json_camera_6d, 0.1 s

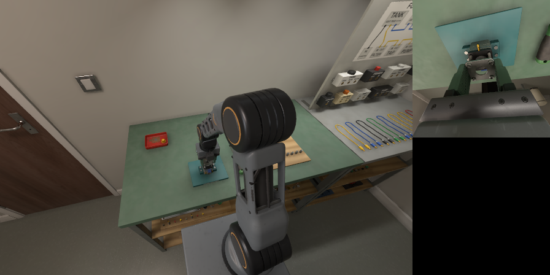R 6 104 739, 0 68 73, 97 -19 18, 48. Base. Head -15 47. Camera 714, 0 -68 -73
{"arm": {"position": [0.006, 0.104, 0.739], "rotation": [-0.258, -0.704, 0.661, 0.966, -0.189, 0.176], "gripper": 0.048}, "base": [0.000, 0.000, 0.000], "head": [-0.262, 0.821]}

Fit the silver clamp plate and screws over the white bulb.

{"arm": {"position": [0.006, 0.104, 0.742], "rotation": [-0.258, -0.705, 0.661, 0.966, -0.189, 0.176], "gripper": 0.040}, "base": [0.000, 0.000, 0.000], "head": [-0.262, 0.821]}
